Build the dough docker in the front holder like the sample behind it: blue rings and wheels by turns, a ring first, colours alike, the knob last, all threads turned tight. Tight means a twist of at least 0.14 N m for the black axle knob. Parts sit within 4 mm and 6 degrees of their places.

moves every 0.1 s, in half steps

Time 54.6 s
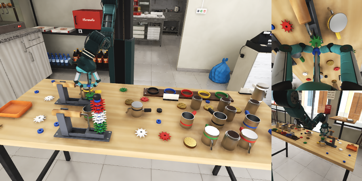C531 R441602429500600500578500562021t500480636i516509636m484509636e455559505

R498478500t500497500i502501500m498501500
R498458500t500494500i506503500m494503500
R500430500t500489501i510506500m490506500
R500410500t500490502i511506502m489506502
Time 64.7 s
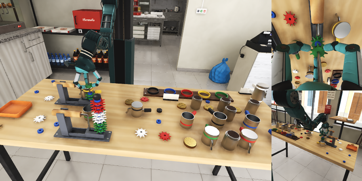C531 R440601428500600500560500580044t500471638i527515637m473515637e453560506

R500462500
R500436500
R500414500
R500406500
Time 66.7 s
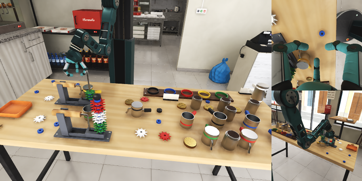C531 R409610477500600500572500569050t500467638i529517638m471517638e442585541

R468578549
R480566531
R492550513
R499526504
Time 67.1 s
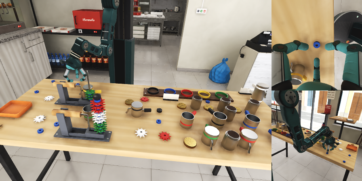C531 R405623483500600500572500569050t500467638i529517638m471517638e444589551

R498510500
R498500500500502502500
hold
hold
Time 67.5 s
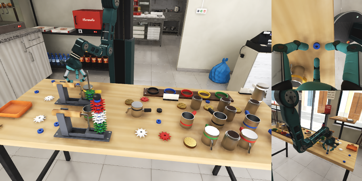C531 R405623483499600500573501568050t500467638i529517638m471517638e444589551

R502512498500500498500t500503499i497498499m502499499
R502526498t500506499i495497499m504497499
R502534500t500505499
R500534500500498500500i497498499m503498499
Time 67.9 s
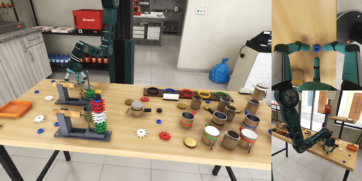C531 R405628483500600500573500568041t500472637i525514637m475515637e445590552

R500528500i498499499m503498499
R500518500t500502499m501499499
R500508500t500501500i499499500m502499500
Rt500501500
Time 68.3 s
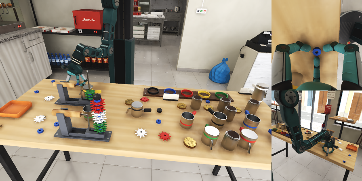C531 R405631483500600500573500569037t500473636i523514636m477513636e445590553

hold
Rt500501499i498499499m502499499
Rt500503498i495497497m505497497
Rt500505497i493496496m507496496
Rt500505498i494496497
Rt500502502i499499503m501499503
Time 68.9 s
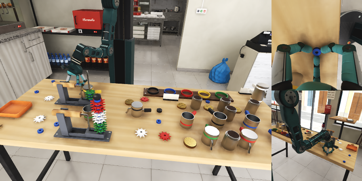C531 R405631483500600500573500569025t500478634i517510633m483510633e445590553

Rt500501502i499500503m501499503
Rt500502502i499499503m501499503
Rt500504501i496498501m504498501
Rt500505500i496498500m504498500
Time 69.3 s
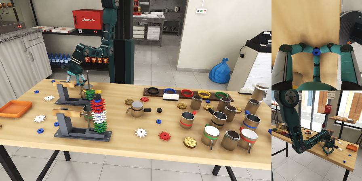C531 R405631483500600500573500569020t500480637i516509637m484509637e445590553

Rt500499500i499500500m501500500
Rt500501498i497498497m503498497
Rt500503497i495497496m505497496
Rt500506497i493496495m507496495
hold
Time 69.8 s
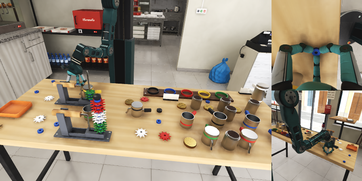C531 R405631483500600500573500569019t500481636i515508636m485508636e445590553

Rt500504498
R500496500
R500482500i495497497
R503460496
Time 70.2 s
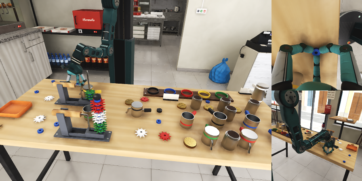C531 R405630483500600500573500569018t500481636i515508636m485508636e445590553

R512432486
R523412475
R537404461
R546406450500498500500
